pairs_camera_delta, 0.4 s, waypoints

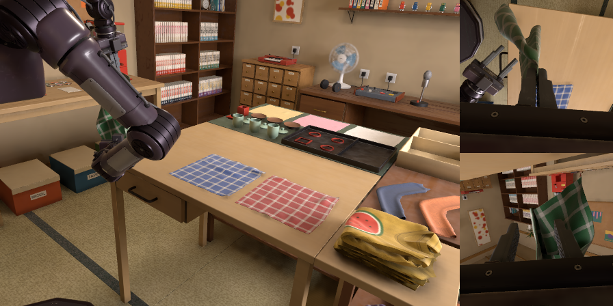R -387 -43 1201, -16 -27 95, -99 1 -16, 45. L -398 -285 1164, 6 84 54, 58 -47 67, 2. Base. Camera 1332, 6 -92 -39

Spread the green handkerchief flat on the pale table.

R: position x=-3 y=-6 z=+22 rotation rx=+0.1 ry=+0.2 rz=+0.1 | L: position x=+0 y=+0 z=+1 rotation rx=+0.0 ry=-0.1 rz=-0.1 grip=-2 | base forward=+0 left=+0 turn_left=+0.0
